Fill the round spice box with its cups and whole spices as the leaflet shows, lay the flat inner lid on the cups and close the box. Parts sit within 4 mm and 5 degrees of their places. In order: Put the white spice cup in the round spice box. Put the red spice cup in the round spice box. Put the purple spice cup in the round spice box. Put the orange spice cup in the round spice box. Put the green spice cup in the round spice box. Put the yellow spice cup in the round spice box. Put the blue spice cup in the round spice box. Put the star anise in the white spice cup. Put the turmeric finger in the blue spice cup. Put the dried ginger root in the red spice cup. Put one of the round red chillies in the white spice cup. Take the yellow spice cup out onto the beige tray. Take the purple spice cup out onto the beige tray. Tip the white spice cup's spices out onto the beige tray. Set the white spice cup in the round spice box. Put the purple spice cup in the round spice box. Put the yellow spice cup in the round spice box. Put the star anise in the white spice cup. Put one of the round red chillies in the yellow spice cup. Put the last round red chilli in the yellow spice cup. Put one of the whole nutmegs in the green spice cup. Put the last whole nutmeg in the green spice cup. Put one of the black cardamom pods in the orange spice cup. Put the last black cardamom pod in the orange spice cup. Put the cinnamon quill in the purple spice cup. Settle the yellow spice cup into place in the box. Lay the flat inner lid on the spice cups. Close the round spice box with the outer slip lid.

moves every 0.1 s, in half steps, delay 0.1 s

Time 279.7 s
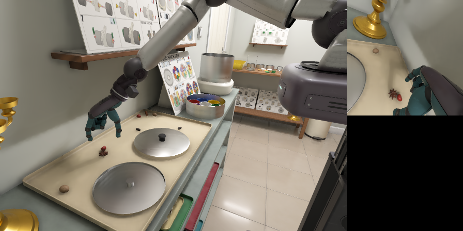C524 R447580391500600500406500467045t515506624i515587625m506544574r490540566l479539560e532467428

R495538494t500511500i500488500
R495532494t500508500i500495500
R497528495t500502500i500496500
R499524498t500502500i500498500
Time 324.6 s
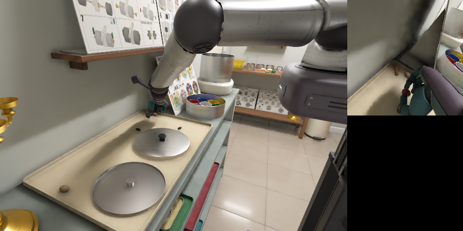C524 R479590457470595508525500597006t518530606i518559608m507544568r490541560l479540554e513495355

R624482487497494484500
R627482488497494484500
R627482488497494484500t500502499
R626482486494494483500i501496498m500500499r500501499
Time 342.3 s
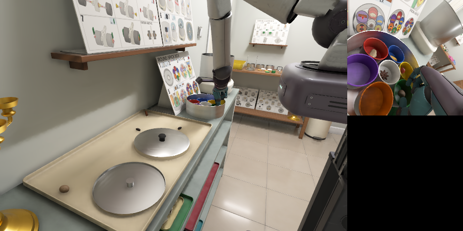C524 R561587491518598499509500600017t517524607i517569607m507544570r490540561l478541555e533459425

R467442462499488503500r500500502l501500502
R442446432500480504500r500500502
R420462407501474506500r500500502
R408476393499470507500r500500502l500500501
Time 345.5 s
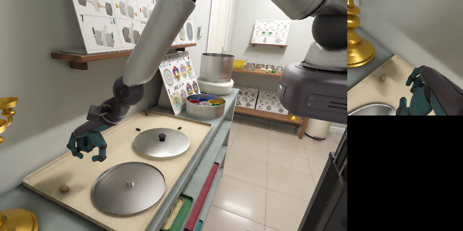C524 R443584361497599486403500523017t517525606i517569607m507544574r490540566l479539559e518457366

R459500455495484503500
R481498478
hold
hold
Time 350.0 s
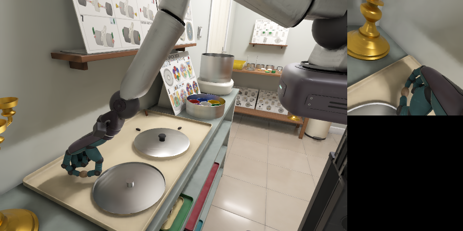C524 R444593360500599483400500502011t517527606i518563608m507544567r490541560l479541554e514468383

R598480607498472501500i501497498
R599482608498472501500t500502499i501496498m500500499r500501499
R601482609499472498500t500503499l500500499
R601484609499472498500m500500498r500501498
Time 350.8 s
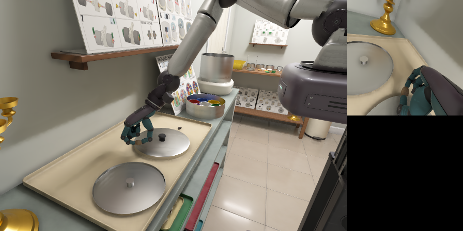C524 R476588395505599484404500471010t518529607i518563608m507544565r490542558l478541553e542467439

R601482609499472498500
R600482610499472498500
R599482608500472500500e664548559
R599482608498472501500
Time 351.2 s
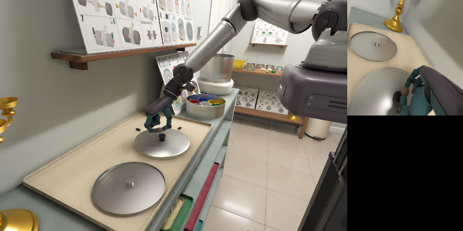C524 R492585413508599485410500456010t518529606i518563608m507544565r490542558l478541553e570475457

R601482608498472501500
R601482608499472498500
R599484608499472498500
R598486607499472498500
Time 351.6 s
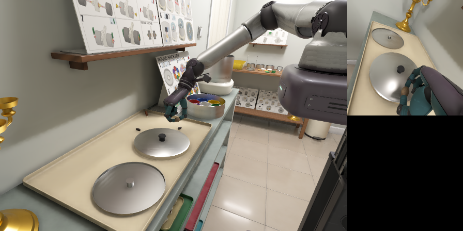C524 R509582431509599486418500443010t518529606i518563608m507544565r490542558l478541553e595482463

R599488608499472498500
R599488608500472500500
R599488608500472500500e555512494
R598490607499472498500e548512493
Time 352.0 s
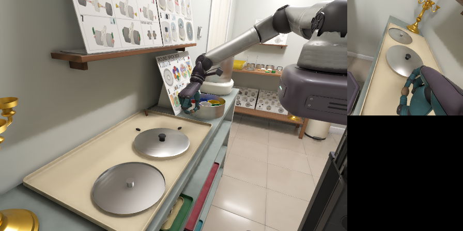C524 R525580449511599488428500430010t518529606i518563608m507544565r490542558l478541553e609484462

R598490607499472498500e535514495
R599492608501472497500e522510496
R599492608501472497500e514512498
R597494609502472499500
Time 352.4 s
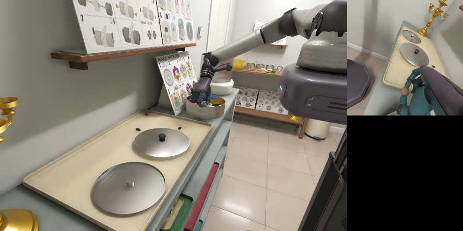C524 R541579467513599489440499420010t518529606i518563608m507544565r490542558l478541553e616486461

R596494608500472500500
R590496599499474498500
R576496584501478497500
R554496559501484497500
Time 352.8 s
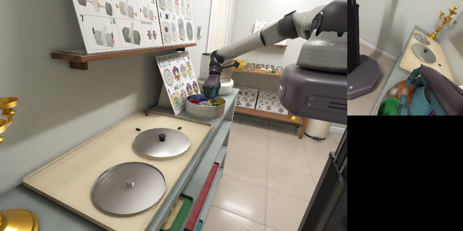C524 R557578484514599491453499412010t518529606i518563608m507544565r490542558l478541553e617489461

R530498532
hold
hold
hold
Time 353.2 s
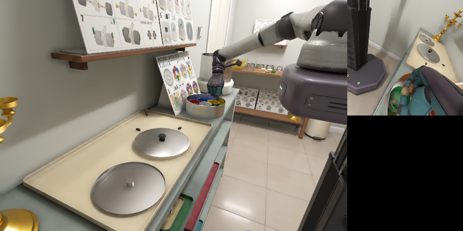C524 R562578490515598492458499409010t518529606i518563608m507544565r490542558l478541553e615490461

hold
hold
hold
R499498494
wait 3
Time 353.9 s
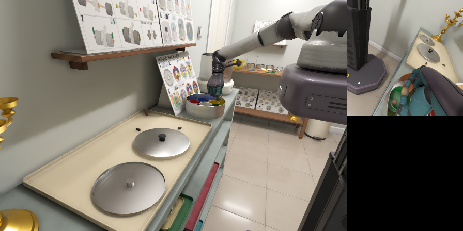C524 R562578490516598492458500409010t518529606i518563608m507544565r490542558l478541553e615490461

hold
R499516498
R499532498
R498542496
R499540498
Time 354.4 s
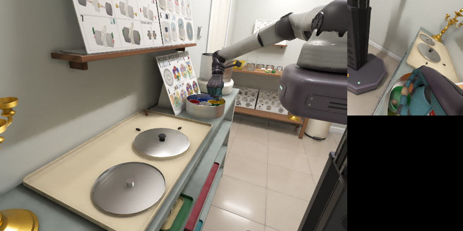C524 R562580490516598492458500409010t518529606i518563608m507544565r490542558l478541553e614491462

R501534497
R501526497e497524499
R501516497
hold
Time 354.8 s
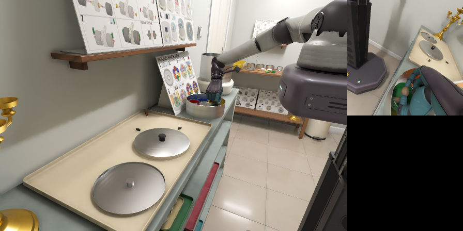C524 R562586490516598492458500409010t518529606i518563608m507544565r490542558l478541553e613495462

hold
hold
hold
Rt500501499i500498499
Rt500501500i500499500
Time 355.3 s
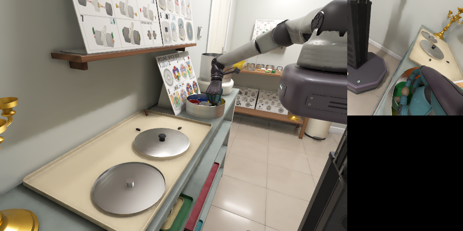C524 R562588490516598492458500409010t518529606i518563608m507544565r490542558l478541553e613496462

Rt500498500i500502500
Rt500495502i500504500
Rt500495500i500504499
Ri499504500
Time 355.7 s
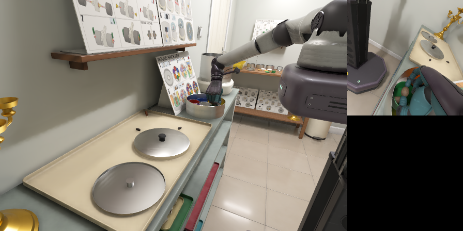C524 R562588490516598492458500409014t518526607i518566608m507544565r490542558l478541553e613496462

Rt499500499m500500504r500498503l500499502
Rm500500506r500497504l501498503
R496490495m500500506r500499506l501498503
R487474491501500502500m499500505l501499503
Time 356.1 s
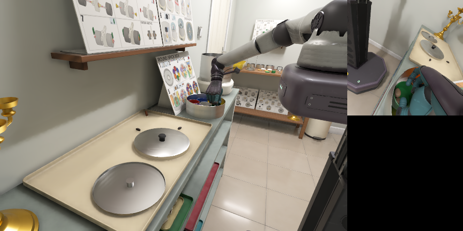C524 R562587490516598492458500409017t517524607i517569608m507544570r490540561l479539555e613496462

R463460477502500504500r500501503
R434458462503502507500i500500499m500500502r500500502l500500502
R406464449504504509500m500500501r500500502
R388472439505506511500l500500501
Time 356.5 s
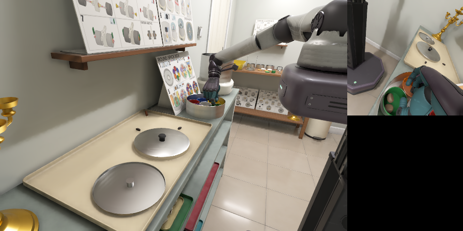C524 R555582486514599494457500410017t517525606i517569608m506544574r490540565l479538558e613493462

R383480433505506511500l500501501e471490505
R382486431506506513500e469494504
R381492429506504513500e466502503
R382500427506504513500e458506504
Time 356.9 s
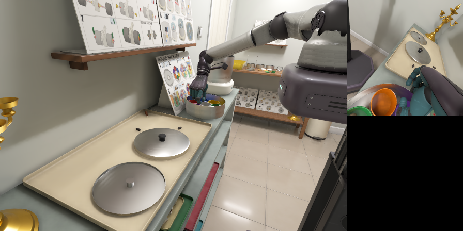C524 R535579477508600496454500411017t517525606i517569607m506544574r490540566l478539559e608490462

R383506424506504513500e451510503
R385512423506506513500e446510503
R385516423506506513500
R385518423506506513500
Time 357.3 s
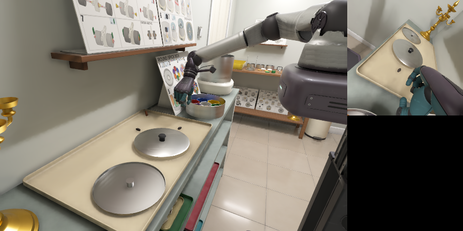C524 R516581465501600499452500412017t517525606i517569607m506544574r490540566l478539559e600491463

R385518423506506513500e434520495
R385518423508506512500e430522493
R386518425508506512500
R384514426508504512500
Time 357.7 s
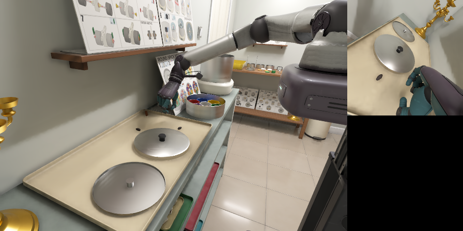C524 R496584453495600503449500414017t517525606i517569607m506544574r490540566l478539559e589494463

R384512426508504512500
R384510426506506513500
R394508432506506513500
R410506445505504511500
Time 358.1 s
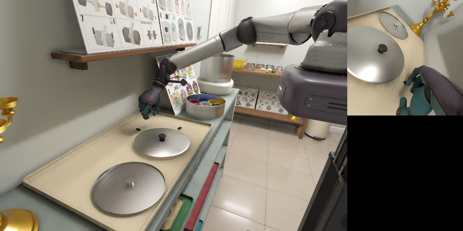C524 R477586442489599507447500415017t517525606i517569607m506544574r490540566l478539559e575496460

R437502459
R465500477503502505500
hold
hold
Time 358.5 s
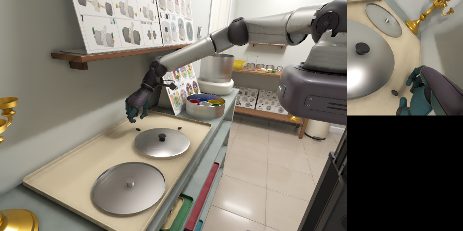C524 R466587436486599509446500416017t517525606i517569607m506544574r490540566l478539559e565497457

hold
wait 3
R504500500
hold
hold
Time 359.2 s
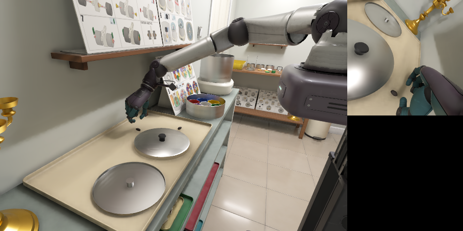C524 R466587436485598509445500416017t517525606i517569607m506544574r490540566l478539559e565497457

hold
hold
R499520498t500502499i500498499
R499540498t501509497i501492497m500500498r500500498l501500499
R499552498t500503499i500497499m500500501r500500499l501500500
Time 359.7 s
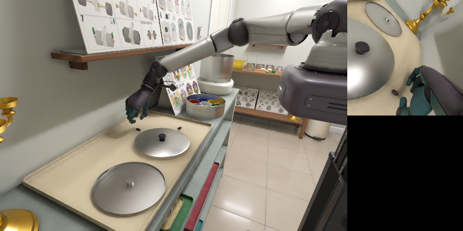C524 R466588436485598509445500416016t517526606i517569607m506544574r490540566l478539559e565497457

R501550497502498499500t501510497i501491497m500500498r500500498l500500499
R501540497t500499501i500499501m500500501r500500501l500500501
R504532498t501506498i501492498m500500498r500500498l500500499
R502520499500500500500t500495503i499504503m500500502r500500501l500500501
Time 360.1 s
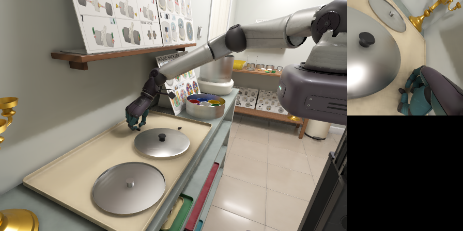C524 R466596436485598510446500416005t517532604i518562605m506543573r490540565l479539559e563503455

Rt500496502r500500501
hold
hold
Ri500503501
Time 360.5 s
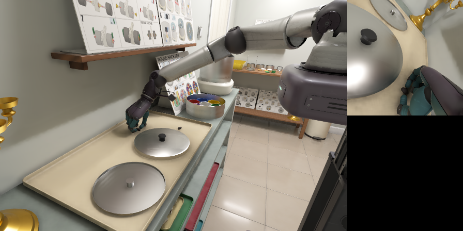C524 R466598436485598509446500416010t517529606i518564607m506543574r490540566l478539559e563505455

Rt500499500
Rt500505500i500497501
hold
Rt500504500
Rt500502500i500496501
Rt500501500i500496501
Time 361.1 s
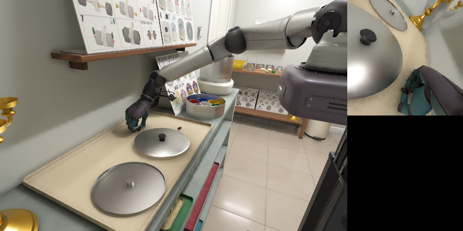C524 R466598435485598509446500416004t517533606i518562607m506543574r490540566l478539559e563505455

Rt500498500i500496501
Rt500496500i500496501
Rt500500499i500499499
Rt501505498i501497498m500500497r500500498l501500498
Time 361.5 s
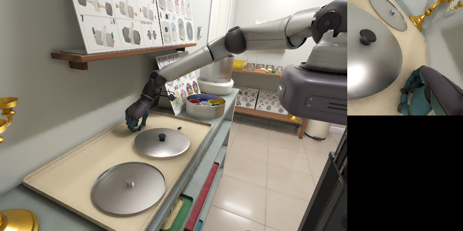C524 R466598435485598509446500416004t517531606i518557608m506543574r490540566l478539559e563505455

Rr500500497
R504496500m500500497l501500497e507504501
R504486500t500503499i500498500m500500497r500500497
R511478504500504500500m500500497r500500497l500500498
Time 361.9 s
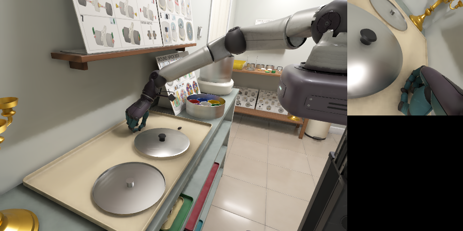C524 R466598436486598509446500416001t518534606i519557607m506543571r490540563l479539557e563505455

R522470510500510500500t500501500m500500497l500500498
R541470523500518500500m500500497r500501498l500501498
R564472534500528500500
R584474547500536500500m500501500
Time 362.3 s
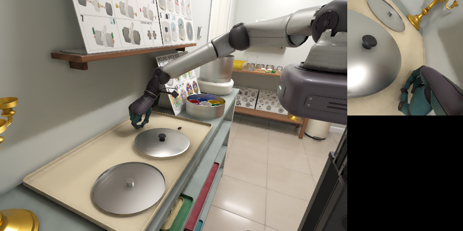C524 R470594438486599510441500420001t518534606i519557607m506544567r490541560l479540554e567501457

R595476553500542500500t500502499m500500501
R601476557500544500500
R607476559500546500500
R609472560500546500500t500503499i501497499
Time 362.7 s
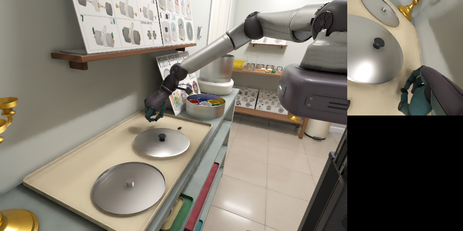C524 R485590447489598513424500435001t518534606i519557607m506544568r490541560l479540554e581491461

R612470561500546500500m500500499
R613468562500546500500i501496499m500501498r499501499l500500499
R614468564499546498500t500504499i500496498r499501498
R614468566499546498500m500501498
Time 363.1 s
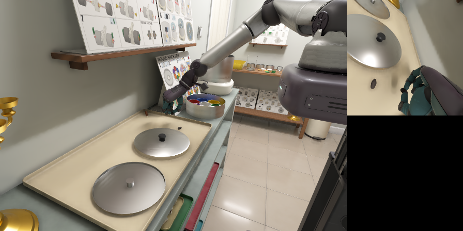C524 R503585457492598516409500457001t518534606i519557608m506544567r490541560l479541554e596478462

R616468565500546500500r500501498l500501499
R616472565500548500500
R617476567500548500500
R615482568500546500500
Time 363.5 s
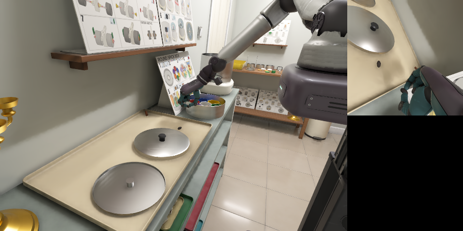C524 R522580468497599517401500483001t517534606i519557608m506545565r490542558l478541553e609466459

R615486568500546500500
R608490562502542499500t500502499i500497499m500499501r500500501l501499501
R592492552502536499500m500499502r500499502
R565496536502526499500l501499502
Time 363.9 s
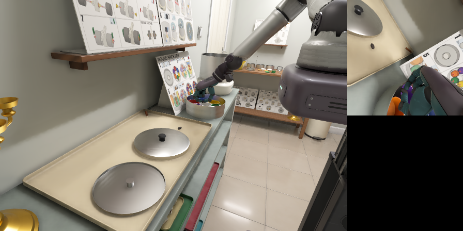C524 R541578479501599517400500508001t517534606i518557608m506544566r490542558l478541553e620459454

R536498521
hold
hold
hold
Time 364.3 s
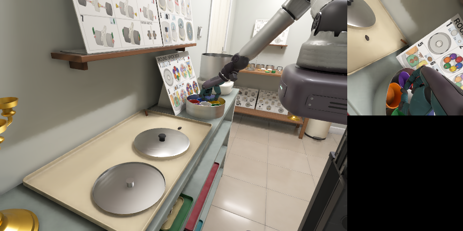C524 R547578483503598517401500517001t517534607i518557608m506544567r490541560l479540554e624457452

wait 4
R498498496
hold
hold
hold
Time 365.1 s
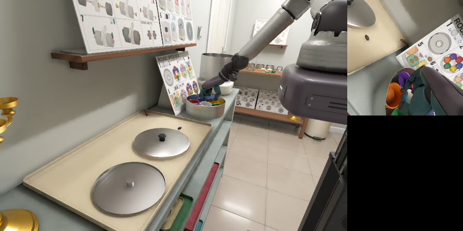C524 R547578483503598518401500517001t517534607i518557608m506544567r490541560l479540554e623457452

R500516500
R499532503
R499542503
R499540503
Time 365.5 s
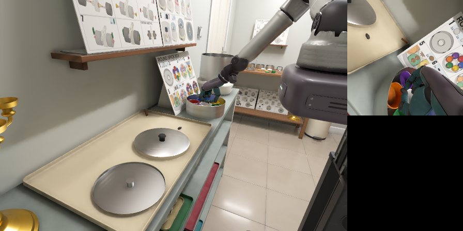C524 R547581483503598517401500517001t517534607i518557608m506544567r490541560l479540554e623459453

R502534499
R502526499
R501518497
R499508498500500500500
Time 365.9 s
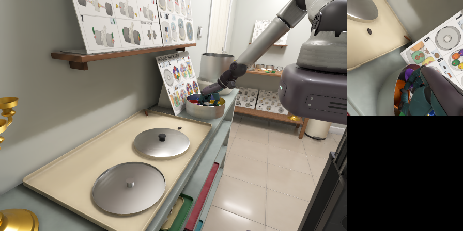C524 R547587483503598517401500517001t517534607i518557608m506544567r490541560l479540554e622464455

hold
hold
hold
Rt500501500i500498499
R501498497t499500500i500499500
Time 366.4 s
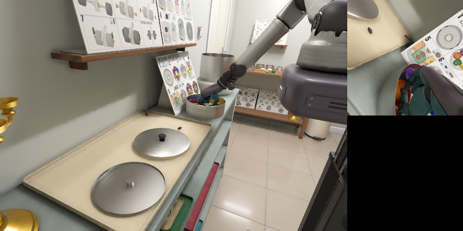C524 R547588483503598517401500517001t517534607i518557608m506544567r490541560l479540554e622465456

Rt500498500i500502500
Rt500496500i499505500
Rt501495501
Rt500498500i499504500m500500501r500500501l500500501
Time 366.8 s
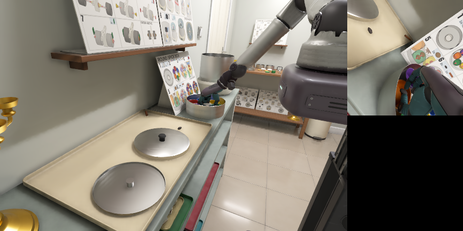C524 R547588483503598517401500517006t517531607i518560608m506544567r490541560l479540554e622465456

Rm500500504r500500502l500499502
Rm500500505l500499504
R497488495500502500500t500501499m500500505r500500502
R493466490498504501500m500500502r500500502
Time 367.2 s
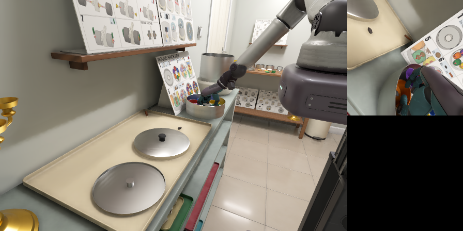C524 R547587483503598517401500517008t517530607i518563608m506544571r490541562l478539557e622465456

R474450472496510500500m500500502r500500502l501500502
R451442448492520502500m500500502r500500502
R429452423490530502500r500500502
R417472406488536503500
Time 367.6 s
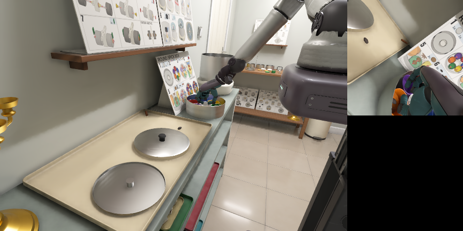C524 R542580478503599514403500524008t517531606i518563608m506543574r490541564l479539559e616456454

R413494399488538503500r500499501
R414512396488540503500r500499501
R417522393491538504500
R419526392491538504500
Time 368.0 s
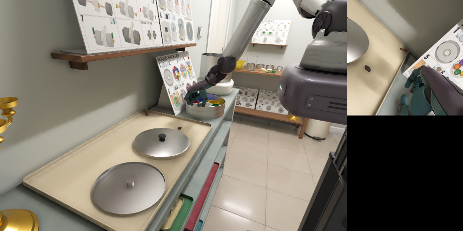C524 R527579462503600506410500544008t517531606i518563608m506543574r490541566l479539560e588446450

R427524399492536506500
R439518416494530505500e401520471
R459512440495522503500
R477506464496512502500
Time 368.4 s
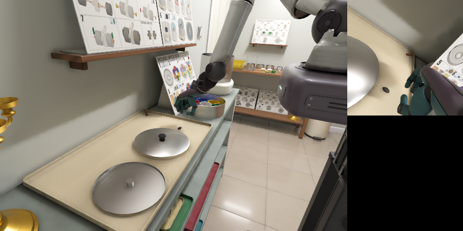C524 R515583446501600501420500561008t517531606i518563608m506543574r490540566l479539560e566448445

hold
hold
hold
hold
R498518496t500498500i500503499
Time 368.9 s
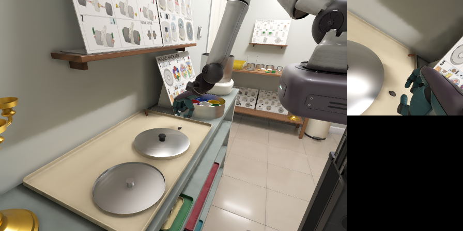C524 R513584444500600500423500564008t517531606i518563608m506543574r490540566l479539560e562449443

R494536492
R493554490
R493558490
R497552493
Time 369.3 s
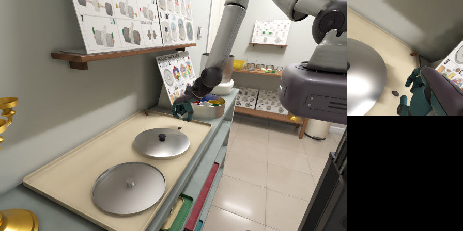C524 R512588443500600500423500563011t517529606i518566607m506543574r490540566l479539560e559454445

R500542496
R501532497
R501526497
R499516498
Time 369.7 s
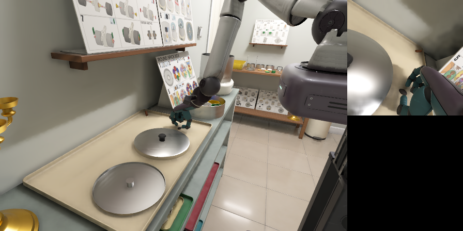C524 R511596442500600500423501563011t517529606i518566607m506543574r490540566l479539560e557462447

hold
R502502499
Ri500500501
hold
hold
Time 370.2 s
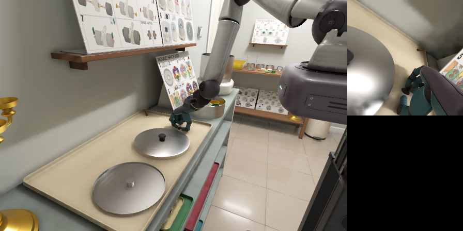C524 R511598442500600500423500563011t517529606i518566607m506543574r490540566l479539560e556464448

Rt500505500i500496501
hold
Ri500496500
Ri500495500
Rt500501500
